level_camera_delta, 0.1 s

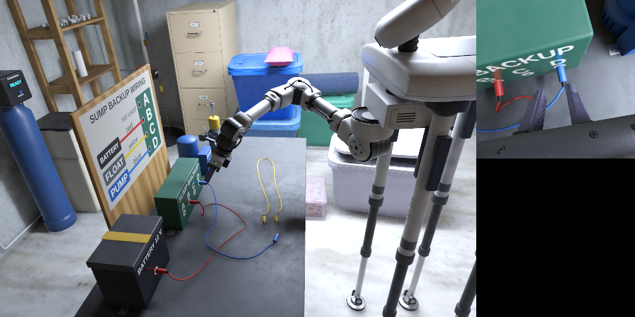R -157 683 1038, -46 88 9, 19 0 98, 30. Base. Camera 776, -3 51 86, 100 7 0

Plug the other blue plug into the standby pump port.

R538481462500516500500 B500500500
